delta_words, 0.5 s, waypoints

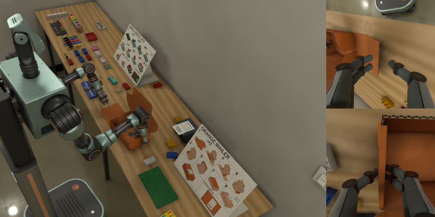R -42 1360 1135, 1 100 8, -64 -5 77, 5, tips 0 -12 145, 12 11 145, -12 9 145. L -303 1330 1428, 38 86 -34, -52 50 69, 35, tips 0 27 146, 12 -25 147, -12 -25 146. Base. Camera 2158, 4 69 72, 100 -6 0

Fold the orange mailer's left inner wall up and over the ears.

R down 1 tipaway 0 close 5t500513494i500495498m500493497 L right 12 down 8 away 1 tipnear 1 cw 2 close 12t500493500i500505500m500505500 B500500500
